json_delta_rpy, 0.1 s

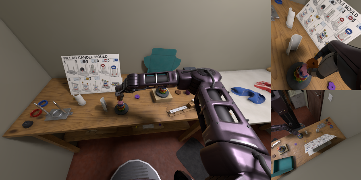R 494 58 135, -9 15 -98, 86 52 0, 15, tips 13 20 104, 13 56 105, 6 38 53, -9 36 47, -18 35 43. Base. Camera 131 -9 571, 69 -6 -72, -9 -100 0

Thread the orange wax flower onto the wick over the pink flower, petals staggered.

{"arm": {"position": {"x": -1.0, "y": 0.1, "z": -2.9}, "rotation": {"roll": 0.0, "pitch": 0.0, "yaw": 0.5}, "grip": 0.00}}
